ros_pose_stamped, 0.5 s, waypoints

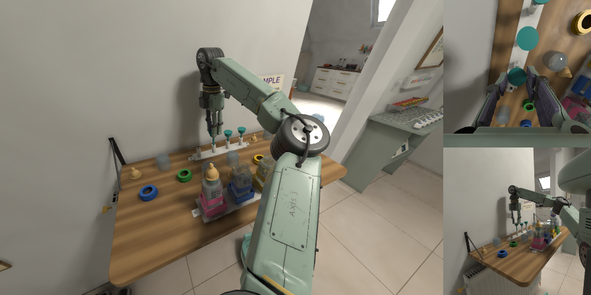R 749 216 122, 0 0 -100, -55 -84 0, 36. Base. Camera 241 26 406, 79 24 -57, 29 -96 0
pose: {position: {x: 0.7489, y: 0.2162, z: 0.1222}, orientation: {x: 0.959, y: -0.285, z: -0.001, w: 0.001}}
gripper: {position: 0.0357}
base: {forward: 0.0000, left: 0.0000, turn_left: 0.000}

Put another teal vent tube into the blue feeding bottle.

pose: {position: {x: 0.7144, y: 0.1881, z: 0.1803}, orientation: {x: 0.959, y: -0.284, z: 0.000, w: 0.000}}
gripper: {position: 0.0326}
base: {forward: 0.0000, left: 0.0002, turn_left: 0.000}
